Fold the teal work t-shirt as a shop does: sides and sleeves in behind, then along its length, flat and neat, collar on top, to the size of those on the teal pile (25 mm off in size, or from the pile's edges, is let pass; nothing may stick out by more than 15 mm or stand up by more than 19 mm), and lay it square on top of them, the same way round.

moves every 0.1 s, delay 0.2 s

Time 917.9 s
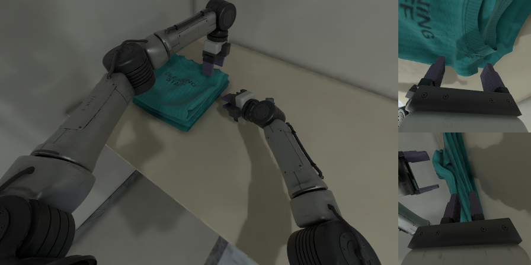C554 R526616368449541576522591466021e555593251 L514607400494599490552512585071e458571349 E549554

L500524500
L500522500
L500516500
L500509500
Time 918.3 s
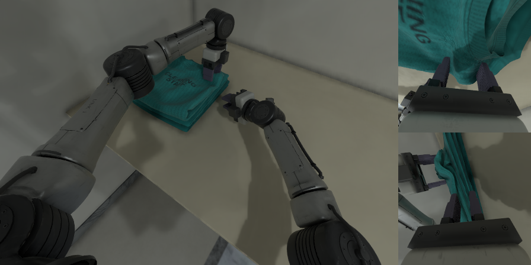C554 R526616368449541576522591466021e555593251 L514614399493599489552513585057e457575349 E549554

hold
hold
hold
hold
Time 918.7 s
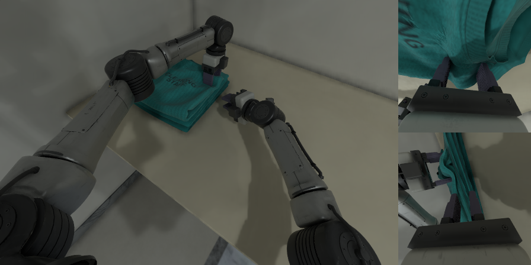C554 R526616368449541576522591466021e555593251 L514618399493599490552513585056e457577349 E549554

hold
L499503499
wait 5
L500503499499500500503
hold
L500503500500500500507
hold
L500503501500500500511
